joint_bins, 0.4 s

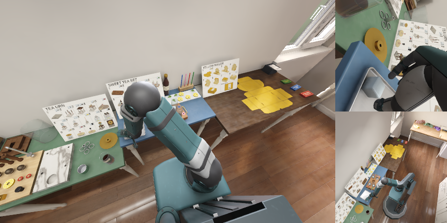R joints -45 40 125 -29 -42, 436 357 52, 46 -11 -88, 23 97 0, 29, tips 15 17 125, 15 77 126, 7 43 74. Torso joints 674. Base. Head -13 53. Camera 12 156 798, 59 -14 -80, -23 -97 0

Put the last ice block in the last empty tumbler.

128 137 125 122 128 61 128 134 128 128 124 128 128 128 128 128 128 128 128 128 128
